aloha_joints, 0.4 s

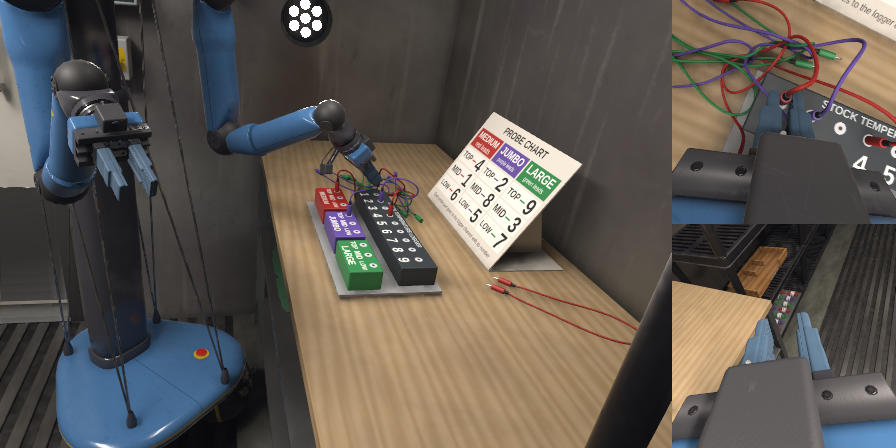R joints 17 0 143 0 -75 0, 524 -353 308, 89 -28 -37, -30 -95 0, 27. L joints 8 0 118 -31 -90 43, 485 387 104, 33 56 -76, 86 -51 0, 10. Torso joints 676. Base. Camera 1058 -730 581, -46 77 -44, 83 56 10
[0.137, -0.006, 2.063, -0.538, -1.563, 0.757, 0.11, 0.297, 0.001, 2.501, -0.006, -1.306, 0.000, 0.29, 0.676, 0.000, 0.000, 0.000]

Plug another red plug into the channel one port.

[0.138, -0.019, 2.031, -0.537, -1.524, 0.779, 0.00, 0.297, 0.001, 2.501, -0.006, -1.306, 0.000, 0.29, 0.676, 0.000, 0.000, 0.000]
